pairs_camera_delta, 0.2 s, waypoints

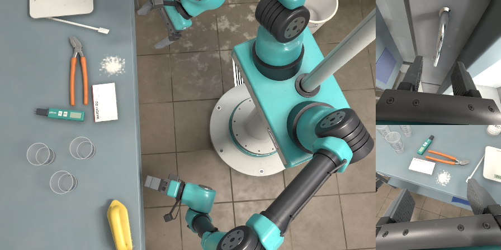R -99 -272 1043, -79 38 47, -45 -89 -3, 94. L -131 200 1302, -96 -26 11, -5 -22 -97, 52. Camera 1374, 1 -19 -98

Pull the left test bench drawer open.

R: position x=+0 y=+0 z=+0 | L: position x=-5 y=+0 z=+2 rotation rx=+1.0 ry=+0.1 rz=-0.4
